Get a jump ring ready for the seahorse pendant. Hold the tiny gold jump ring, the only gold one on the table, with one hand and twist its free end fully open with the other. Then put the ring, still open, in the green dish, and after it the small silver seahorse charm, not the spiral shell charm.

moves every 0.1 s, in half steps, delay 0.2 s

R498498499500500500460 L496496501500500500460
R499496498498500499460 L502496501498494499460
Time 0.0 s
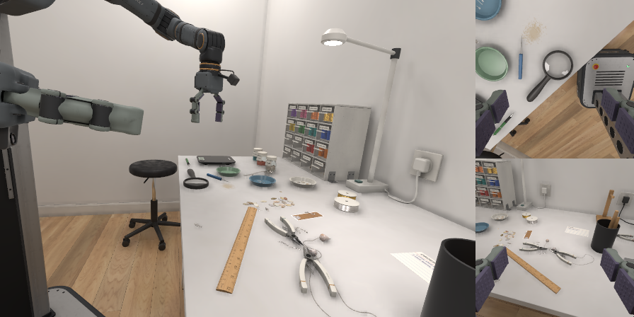C513 R469508316587516546547497412106e349488330 L475517436500600500449500414106e425433495

R501494498496498499460 L512496501497486497460
R503492497494498500500 L525498501495474495500
R507492496491496502460 L533498501494464492500
R507492496489496501460 L541498501490452491500
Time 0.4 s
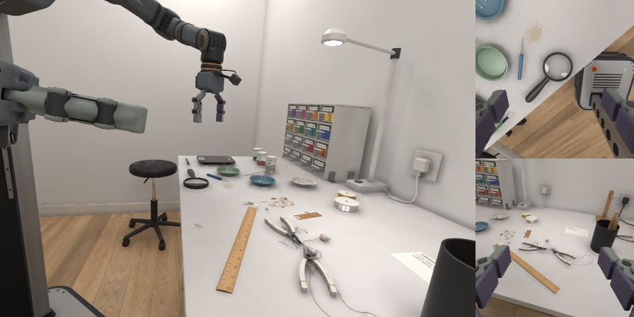C513 R469508315587516546547495412096e350488330 L476517436501600499454499411106e425433495

R509490496487496501460 L548496501488444490460
R507490496485496500460 L549496501484436489460
R510488494485494500462 L548496501482432491466
R510488494484492500500 L548496501480432490500
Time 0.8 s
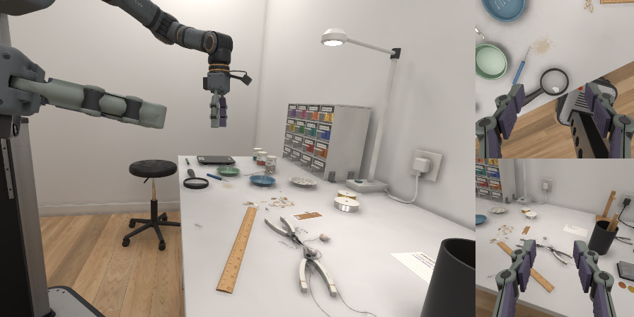C513 R471507315586520547549491413047e352488329 L484517436506600494479496402073e424437494

R510488494481492501500 L546496500479432492500
R510490494479490500500 L544496500477432494500
R512488495477490500500 L541498501476432495500
R512488495477488500500 L541498501474432497500
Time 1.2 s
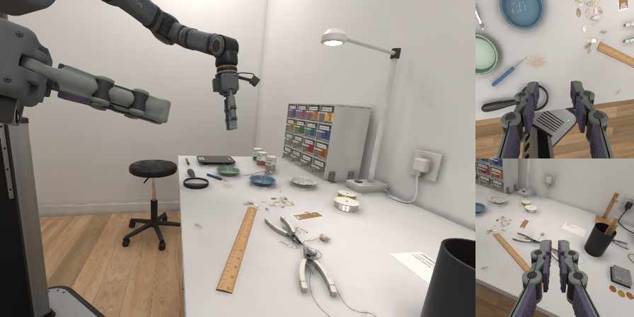C513 R474505314584526548553480418008e355486327 L494517436516598486527482405040e425437494

R512486493475488499500 L541496501471434498500
R512486493477488502500 L541496501471434500500
R512486495477488500500 L539496501468434502500
R510488494479488500500 L540496499468436504500
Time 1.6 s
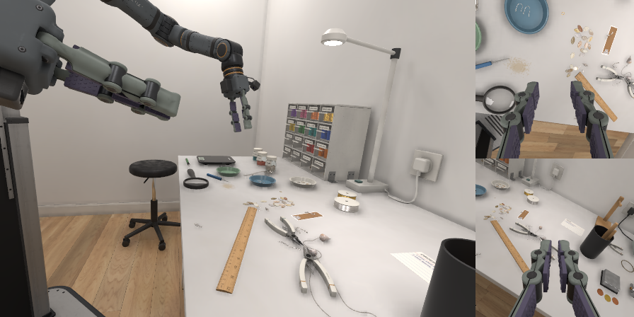C513 R477503313580533550559468426008e360485325 L502517436525594478563467430040e424439493

R510490494479488500500 L539496501466436503500
R510488494481488501500 L539496501465438505500
R509490496484488500500 L539498501463438504500
R507490496484490500500 L541498501463438506500
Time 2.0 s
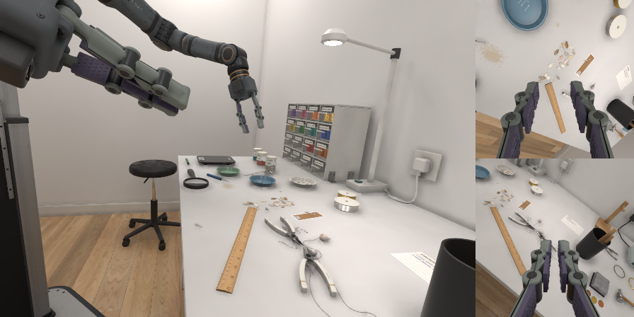C513 R479501312576541551565459436008e364482323 L511517436533590471586459469040e423443492

R507490496485490500500 L541498501460440508500
R508490494485492500500 L543498502460442510500
R508492494487492501500 L546500500457442511500
R507492496487492501500 L546502500459444512500
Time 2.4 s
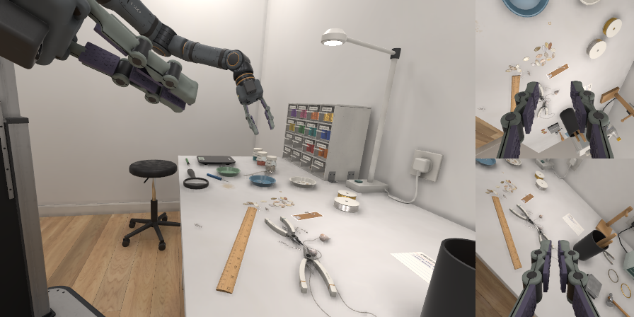C513 R481500311572546552569453445008e368480322 L519517437541584464591462515040e423449490

R507492496490492499500 L544502500459448512500
R507492496492492500500 L539504501464456511500
R505494495492494500500 L537508502466462509500
R505494495492494500500 L531510500473468509500
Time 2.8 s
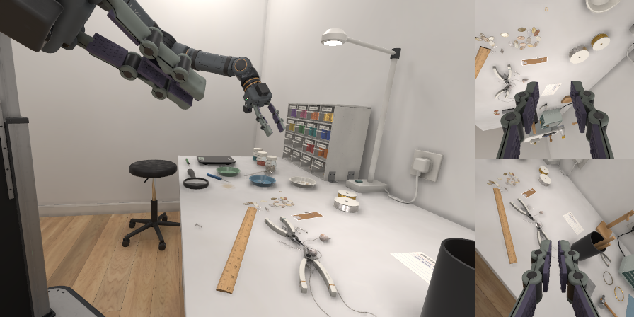C513 R483499311570550552572449452008e372477321 L528518437548577458582479554040e424456484

R505498497494494500500 L527512499475472508500
R505496497496496499500 L521510500482478505500
R503496497496498499500 L516508500487484503500
R501498498 L508504500491490502500
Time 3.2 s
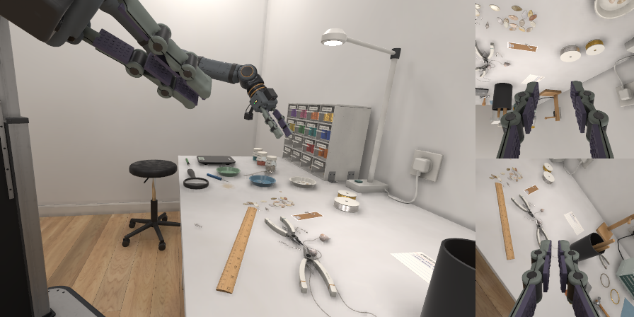C513 R485498310568552552573447457008e375475319 L534520437551573455571494570040e426461478

R498498499498498499500
L498498499
hold
hold
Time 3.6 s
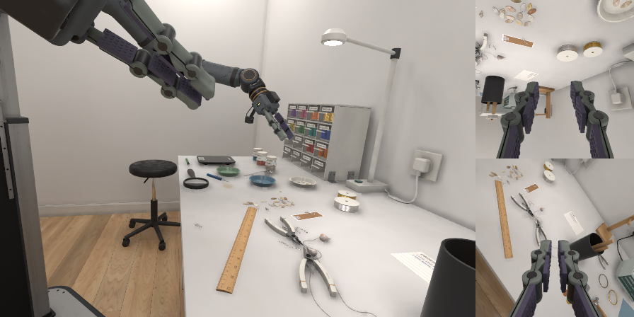C513 R486498310567553552574446459008e376474319 L536522437554571454565500576040e427463475

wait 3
R494494498 L494494500
L494492500
hold
hold
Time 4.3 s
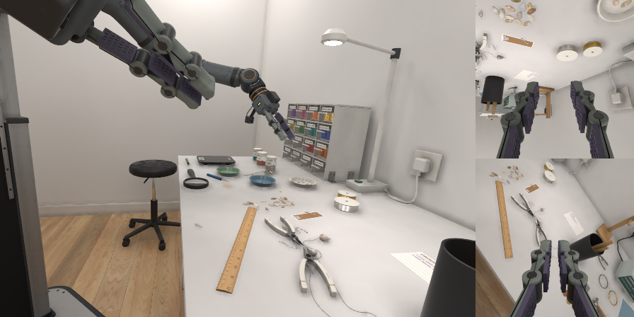C513 R486498310567553552574446459008e376474319 L536522437554571454565500576040e427463475

hold
R498500499 L498500499
R498510499e504508499 L496508499e502514494
R496524501e502524499 L496522499e501528496
R496540501e502540501 L496538499e501544496
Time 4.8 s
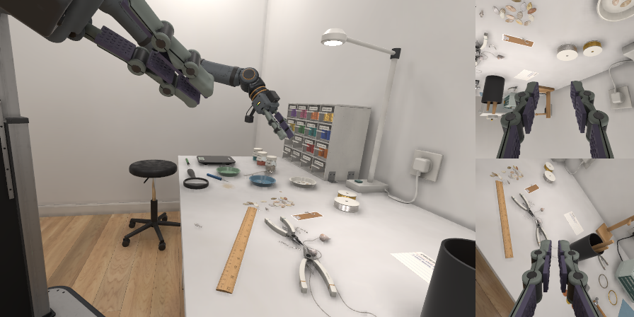C513 R485498310567553552574446459008e376474319 L536522437554571454565500576039e427463476

R496552499e502546499 L498552501e503554490
R498558499e502546499 L498558499e503558488
R498554499e502546499 L498552499e502554492
R496550499e502546499 L496548499e502552494
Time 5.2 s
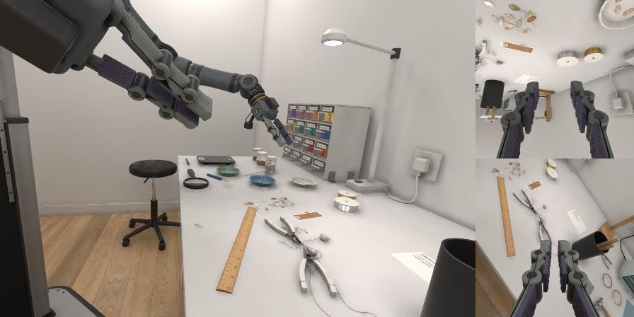C513 R485505310567553552574446459008e376480319 L536528437554571454565500576040e427469476

R496546499e502546499 L496544501e501550496
R496544499e502546499 L496542501e503550497
R498546499e504546499 L498544499e504550495
R498544499e504546499 L498544499e503550497
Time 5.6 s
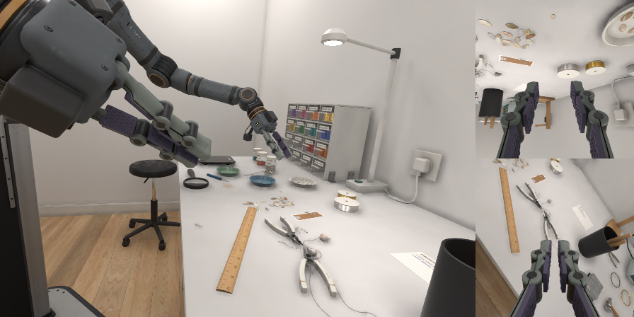C513 R485515310567553552574446459008e375489319 L536539437554571454565500576040e427479475

R498546499e502546499 L498546499e501552496
R496538499e502548499 L496538499e502548501
R496528501e504540499 L496528499e501540502
hold
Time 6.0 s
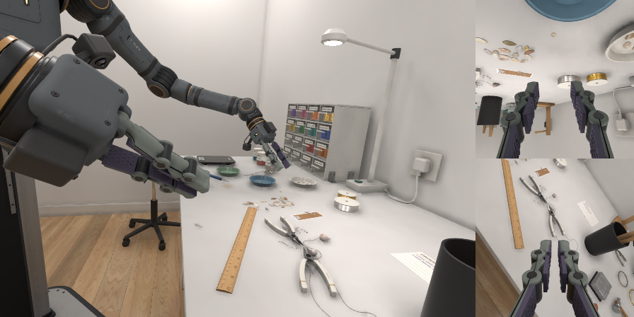C513 R485524310567553552574446459008e376498319 L536548437554571454565500576040e427488475

hold
hold
hold
hold
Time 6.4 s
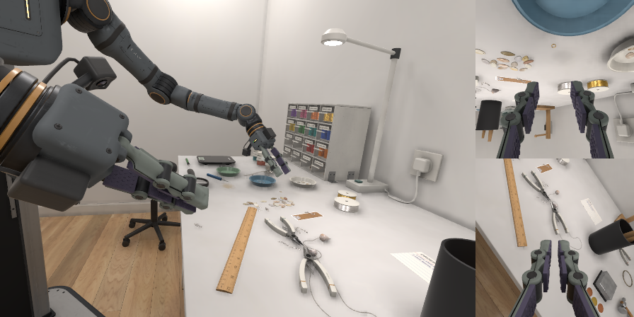C513 R485528310567553552574446459008e376504319 L536551437554571454565500576040e427492476

L499512498500492500475
L502528494500486500500
L502544494500478500500
L502548494500478500500
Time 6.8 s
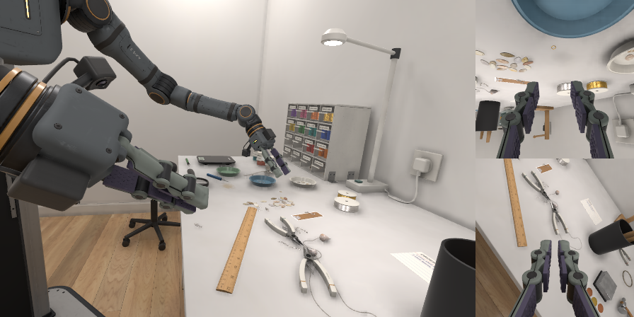C513 R485528310567553552574446459008e376504319 L536553437555571455563500577039e427493476

L499542498500484500500
L498534499
L498522499
L496512499
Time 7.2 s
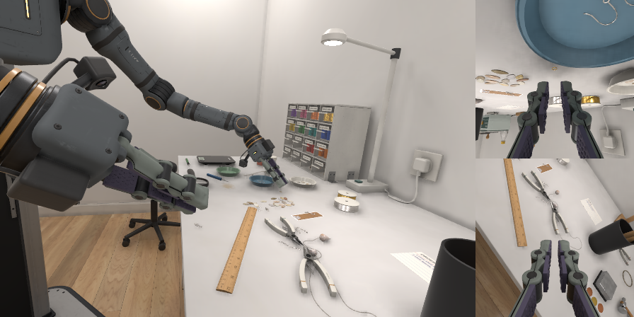C513 R485528310567553552574446459008e376504319 L537562436559571461554501584015e425498471

L496504499
L496502501
L498502501
L498502499
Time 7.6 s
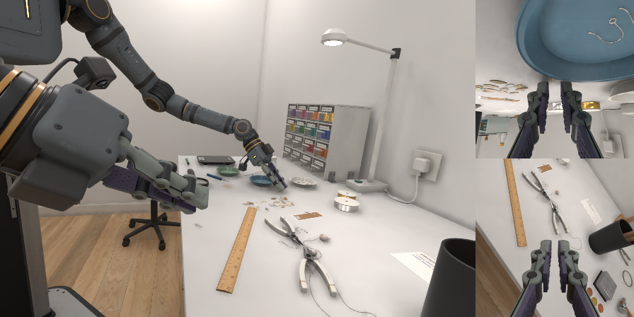C513 R485528310567553552574446459008e376504319 L537564436559571462554500584015e426499468

hold
L498500499
hold
hold
L498498499
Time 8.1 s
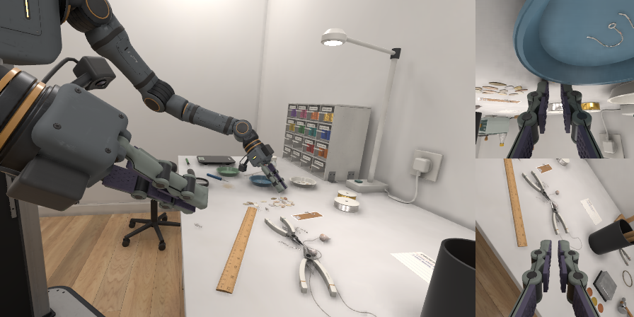C513 R485528310567553552574446459008e376504319 L537565436560571462554500584014e426500468

L498496499
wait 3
L498498499
L498500499
L498502499
hold
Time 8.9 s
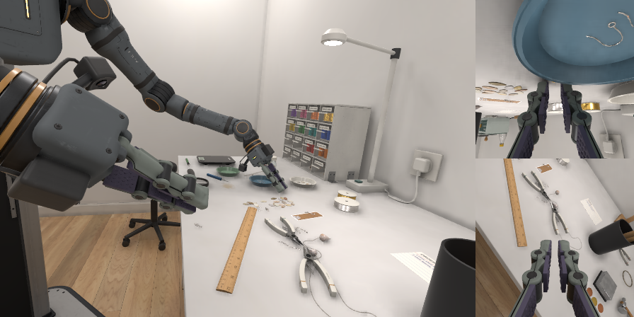C513 R485528310567553552574446459008e376504319 L537565436559571462554500584014e426500468

hold
hold
L496502499500498500493
L496502499500498500493
L496502499500500500485
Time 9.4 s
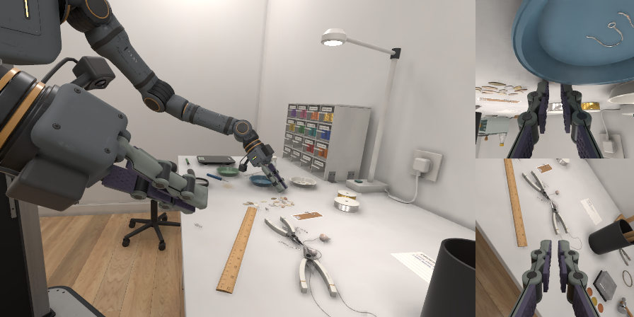C513 R485528310567553552574446459008e376504319 L537565436560571462554500584014e426500468

hold
hold
hold
hold
